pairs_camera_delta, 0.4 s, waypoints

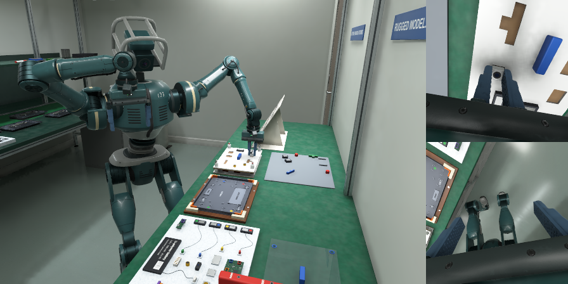R -279 -58 1013, 0 95 32, -88 15 -45, 110. L 207 59 1582, 0 95 32, -96 -9 26, 17. Base. Camera 616, 0 -95 -32

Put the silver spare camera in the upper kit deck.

L: position x=-1 y=+5 z=+2 grip=-17
